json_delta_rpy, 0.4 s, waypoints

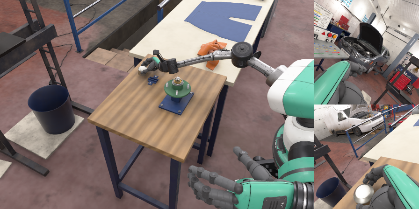R 813 -414 880, 78 12 -61, 16 -99 0, 46, tips 16 17 124, 24 78 125, 6 78 125, -10 40 63, -21 39 56. L 401 382 1323, 73 -64 -25, -68 -71 -17, 96, tips 15 12 123, 21 -106 124, 4 -106 125, -13 -107 122, -28 -104 102. Base. Camera 440 675 1763, 19 -68 -71, -97 -25 -1

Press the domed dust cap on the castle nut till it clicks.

{"right": {"position": {"x": -1.0, "y": 1.1, "z": 18.4}, "grip": 0.30, "thumb": {"thumb_x": 2.0, "thumb_y": 29.0, "thumb_z": -7.0}, "index": {"index_x": -1.5, "index_y": -15.8, "index_z": -2.7}, "middle": {"middle_x": -0.1, "middle_y": -15.0, "middle_z": -3.9}, "ring": {"ring_x": 0.1, "ring_y": -0.1, "ring_z": -4.1}, "little": {"little_x": 0.2, "little_y": 0.1, "little_z": -3.4}}, "left": {"position": {"x": -0.1, "y": -0.1, "z": 0.1}, "rotation": {"roll": 0.0, "pitch": 0.2, "yaw": 0.0}}, "base": {"forward": -0.1, "left": 0.1, "turn_left": 0.0}}
